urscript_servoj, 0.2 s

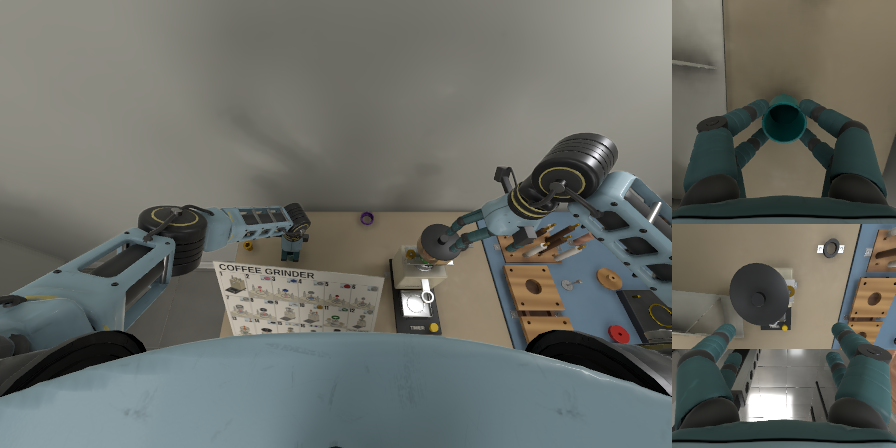R joints -4 65 -1 137 -111 104 -47, 329 -301 1125, 1 0 -100, 0 -100 0, 100, tips 19 -58 131, 19 58 131, -19 58 131, -19 -59 131. L joints 53 12 -110 50 -116 57 57, 440 155 797, 0 21 -98, 100 -1 0, 30, tips 19 23 130, 19 -23 131, -19 -24 131, -19 24 131. Torso joints 910. Base. Head 0 62. Camera 118 -2 1591, 47 0 -88, 0 -100 0
servoj([-0.0665, 1.1387, -0.0175, 2.3852, -1.9412, 1.8135, -0.8192]) # right
rq_move(27) # right
set_thumb([0.019, -0.058, 0.131]) # right
set_index([0.019, 0.058, 0.131]) # right
set_middle([-0.019, 0.058, 0.131]) # right
set_ring([-0.019, -0.059, 0.131]) # right
servoj([0.9177, 0.2015, -1.9172, 0.8771, -2.0206, 0.9974, 0.9976]) # left
rq_move(186) # left
set_thumb([0.019, 0.023, 0.130]) # left
set_index([0.019, -0.023, 0.131]) # left
set_middle([-0.019, -0.024, 0.131]) # left
set_ring([-0.019, 0.024, 0.131]) # left
set_torso([0.910])
set_base([0.000, 0.000, 0.0000])
set_head([-0.0009, 1.0804])

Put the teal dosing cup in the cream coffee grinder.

set_index([0.019, 0.057, 0.131]) # right
set_middle([-0.019, 0.059, 0.131]) # right
servoj([1.0043, 0.2878, -1.9378, 1.1059, -2.0556, 1.0656, 1.0227]) # left
rq_move(220) # left
set_thumb([0.019, 0.018, 0.129]) # left
set_index([0.019, -0.013, 0.128]) # left
set_middle([-0.019, -0.013, 0.128]) # left
set_ring([-0.019, 0.013, 0.128]) # left
set_base([0.000, 0.000, 0.0001])
set_head([-0.0026, 1.0805])
